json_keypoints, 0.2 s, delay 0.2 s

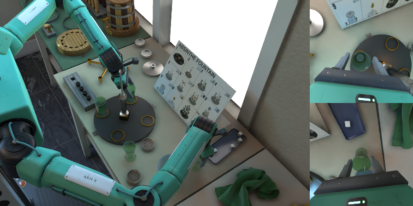R 662 -379 75, 0 0 -100, 0 -100 0, 57. L 574 68 92, 34 -17 -92, -45 -89 0, 73. Base. Camera 197 -875 1174, 31 57 -76, 89 -46 1
{"right": {"points": [662.1, -379.4, 194.8, 662.3, -340.7, 74.9, 662.1, -417.5, 74.7]}, "left": {"points": [533.1, 88.7, 203.2, 553.0, 26.5, 92.3, 595.0, 109.6, 92.3]}, "base": [0.0, 0.0, 0.000]}

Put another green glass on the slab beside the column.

{"right": {"points": [661.8, -378.2, 204.8, 662.2, -343.0, 84.8, 662.0, -412.9, 84.7]}, "left": {"points": [533.7, 88.3, 210.0, 553.3, 25.7, 99.0, 595.7, 109.6, 99.0]}}
